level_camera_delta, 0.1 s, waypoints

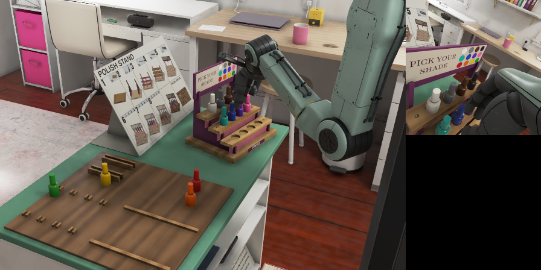R 126 627 1371, -21 97 9, 23 -4 97, 21, tips 19 36 149, 31 76 150, 8 77 150, -13 48 79. Base. Camera 803, 1 48 88, 100 -2 0

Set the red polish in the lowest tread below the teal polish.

R458516410497507499501t500500500i500500500m500500500r500500500 B500500500
